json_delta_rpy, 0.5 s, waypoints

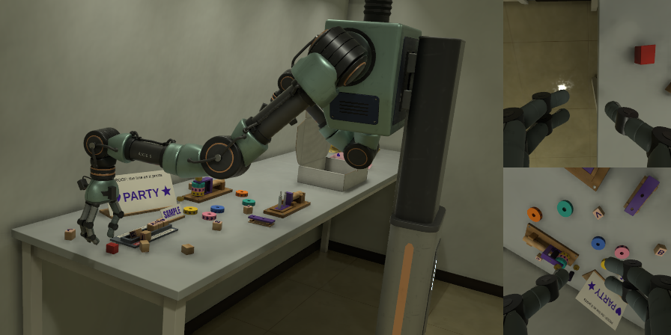R 462 -293 1023, 41 -8 -91, -44 86 -27, 38, tips 0 -28 146, 12 27 147, -12 27 147. L 600 335 848, 0 -1 -100, -19 -98 1, 38, tips 0 28 145, 12 -27 147, -12 -27 146. Base. Camera -244 1376 1346, 39 -89 -22, -91 -41 8

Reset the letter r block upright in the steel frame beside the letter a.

{"right": {"position": {"x": -1.1, "y": -9.7, "z": -2.5}, "rotation": {"roll": 0.6, "pitch": 0.0, "yaw": 0.0}, "grip": 0.31, "thumb": {"thumb_x": 0.0, "thumb_y": 0.3, "thumb_z": -0.1}, "index": {"index_x": 0.0, "index_y": -0.3, "index_z": 0.3}, "middle": {"middle_x": 0.0, "middle_y": -0.3, "middle_z": 0.3}}, "left": {"position": {"x": -0.5, "y": -8.4, "z": 3.7}, "rotation": {"roll": 0.6, "pitch": 0.0, "yaw": -0.1}, "thumb": {"thumb_x": 0.0, "thumb_y": 0.0, "thumb_z": -0.1}, "index": {"index_x": 0.0, "index_y": 0.6, "index_z": 0.0}, "middle": {"middle_x": 0.0, "middle_y": -0.1, "middle_z": -0.1}}, "base": {"forward": -9.0, "left": -73.4, "turn_left": -10.8}}
